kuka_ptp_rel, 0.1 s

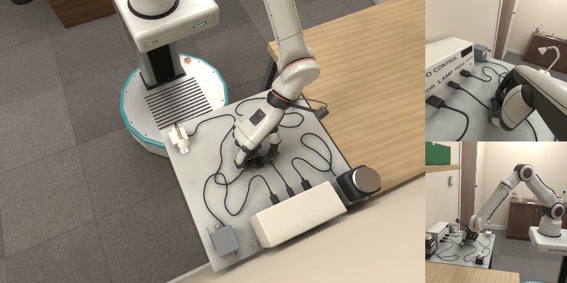R joints -22 42 102 134 -60 5, 682 60 803, 41 -2 -91, -3 -100 0, 7, tips 25 46 155, 25 88 156, 9 62 106, -14 57 94, -30 55 84. Torso joints 516. Base. Camera 828 -164 1537, -34 17 -92, 45 89 0

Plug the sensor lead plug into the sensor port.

GRIP(7.9)
